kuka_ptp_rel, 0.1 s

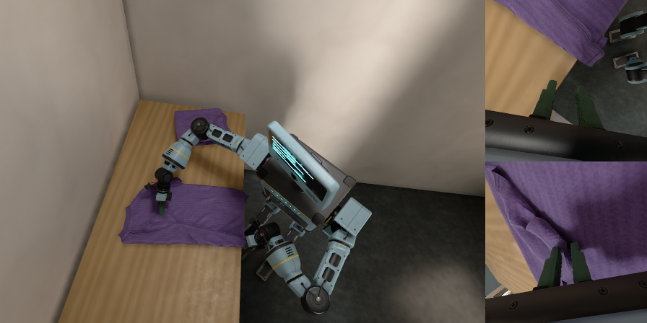R joints 70 82 -72 93 111 -37 -138, 483 -474 31, 43 38 -82, -62 -53 -58, 16. L joints 105 18 -94 130 66 -84 -7, 325 -11 123, 16 -20 -97, -85 47 -24, 30. Torso joints 427. Base. Camera 836 125 1436, -52 -30 -80, -66 73 16

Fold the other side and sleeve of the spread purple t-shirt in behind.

R: PTP_REL {A1 0.52, A2 1.32, A3 0.40, A4 1.46, A5 -1.90, A6 -0.40, A7 2.18}
L: PTP_REL {A1 -0.01, A2 0.05, A3 0.00, A4 -0.06, A5 0.02, A6 0.05, A7 -0.10}
